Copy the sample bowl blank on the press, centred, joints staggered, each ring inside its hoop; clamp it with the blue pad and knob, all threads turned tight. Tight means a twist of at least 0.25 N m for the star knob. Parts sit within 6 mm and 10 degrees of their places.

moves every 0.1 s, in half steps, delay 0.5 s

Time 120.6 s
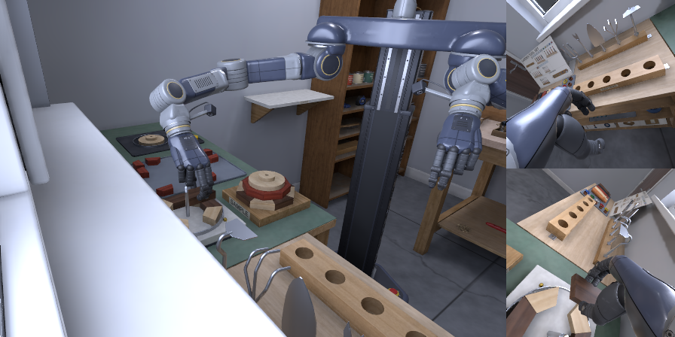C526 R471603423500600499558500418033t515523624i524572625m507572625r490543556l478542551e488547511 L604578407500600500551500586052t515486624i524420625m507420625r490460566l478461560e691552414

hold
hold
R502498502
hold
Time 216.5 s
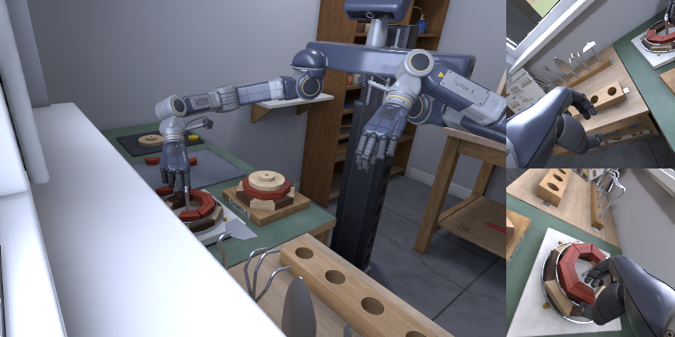C526 R456616451500600500525500403034t515522624i524571626m506571626r490541560l479540555e480571545 L572577422500600500567500574030t515476624i524431625m507430625r490460566l478461559e657553410

R502478502r500500502l501500502e496482497
R501460506500504502500t500497500i500503500m500503500
R499462518502516502500
R499476532500530500500l500500501
R497490548500544500500
R497500558500552500500e504490580
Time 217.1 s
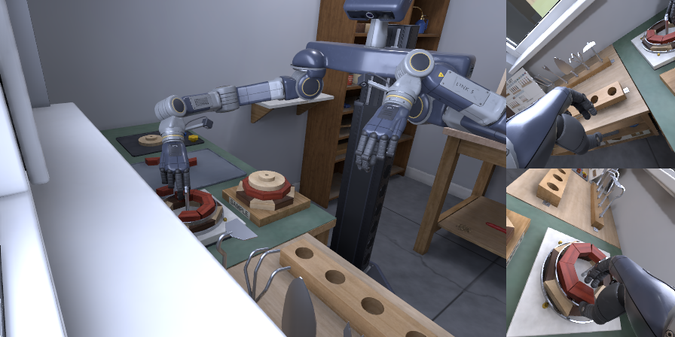C526 R456615451500600500525500403032t515523624i524571626m506570625r490541565l478539558e480570545 L572577422500600500567500574030t515476624i524431625m507430625r490460566l478461559e657553410

R497502562498554500500e508484580
R497502562498556498500
R495502562500556498500
R495502560500556500500
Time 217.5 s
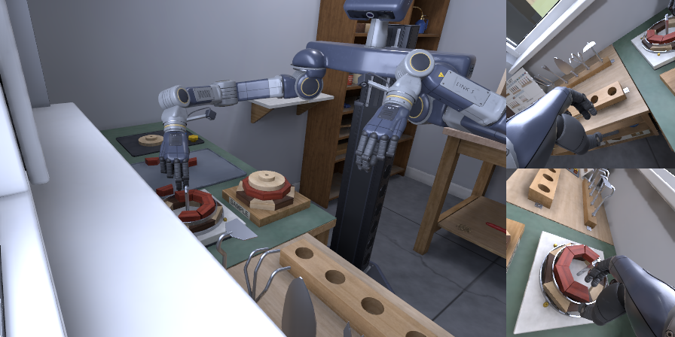C526 R455609456499600500509500400038t515520624i524573626m506573626r490541566l479539559e479567555 L572577422500600500567500574030t515476624i524431625m507430625r490460566l478461559e657553410

R497502560500556500500e514480544
R497502560500556500500e512476538
R497502562500556498500
R497504562500556498500
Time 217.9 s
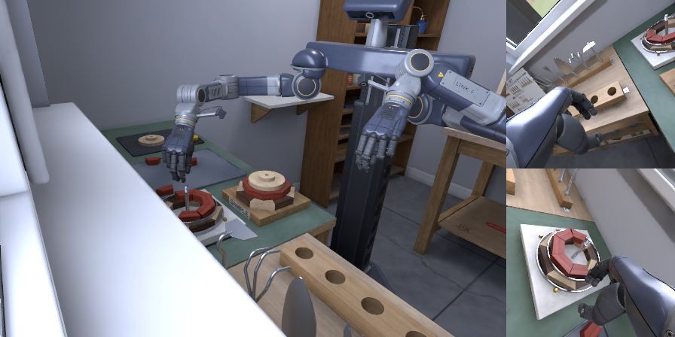C526 R454610469500600499468499405038t515520624i524573626m506573626r490541566l479539560e481563572 L572577422500600500567500574030t515476624i524431625m507430625r490460566l478461559e657553410

R495502560500558500500
R495502560502558500500
R497502562502556498500e505494509
R497502560500556498500e504494511
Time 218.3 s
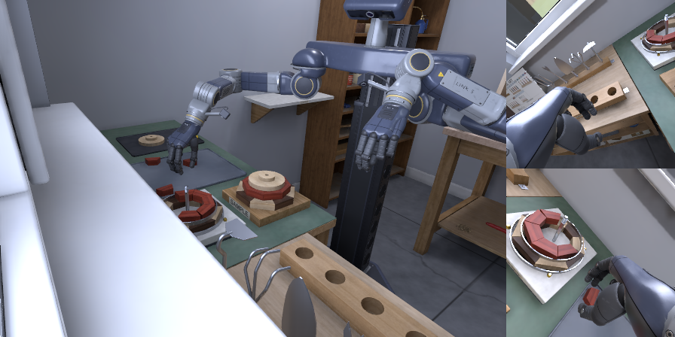C526 R453610483499600500432499427038t515520624i524573626m506573626r490541566l479539560e484559581 L572577422500600500567500574030t515476624i524431625m507430625r490460566l478461559e657553410

R495504562500556500500e503496507
R495504562500556500500e502498502
R497502560502556500500
R497502560502556500500
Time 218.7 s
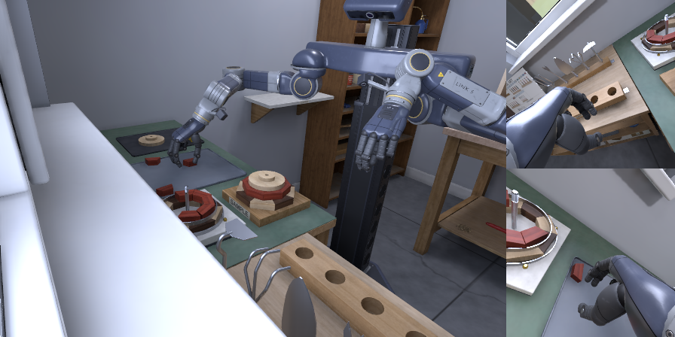C526 R451611496500600500407500462038t515520624i524573626m506573626r490541566l479539560e486559586 L572577422500600500567500574030t515476624i524431625m507430625r490460566l478461559e657553410

R497504560500556498500
R497502560500556498500e500504500
R497502560500556500500
R495504560502556500500e500498502
